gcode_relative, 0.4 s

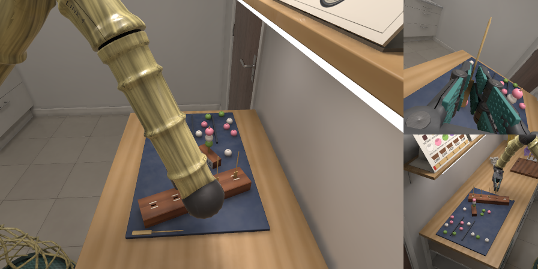R 336 -686 204, 75 63 -22, 66 -74 15, 11. Base. Camera -141 -918 647, 77 23 -59, 29 -96 0

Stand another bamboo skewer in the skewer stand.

G91 G1 X-49.1 Y-21.4 Z-39.1 A11.5 B-2.8 C-1.1 S0.0
